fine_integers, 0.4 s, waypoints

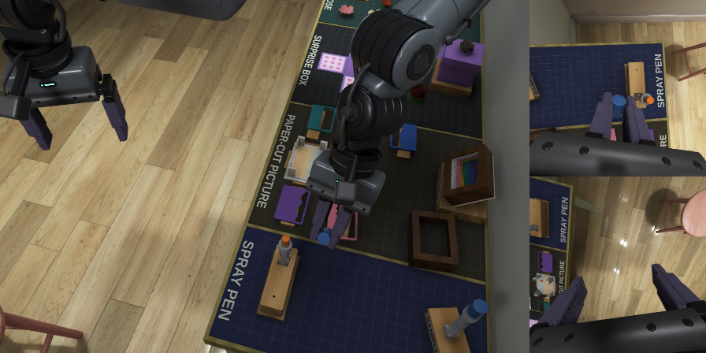R 459 42 303, 1 3 -100, 40 -91 -2, 94. L 446 396 168, 39 -9 -92, -23 -97 0, 19. Base. Camera 780 391 752, -57 -16 -81, -27 96 0
45938,4175,30298,-30514,-6433,-239,9400,44578,39592,16795,30085,-3481,6256,1922,0,0,0

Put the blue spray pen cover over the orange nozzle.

45942,4113,30297,-30505,-6431,-241,9400,44569,39498,16707,30125,-3435,6182,0,0,-5315,-1
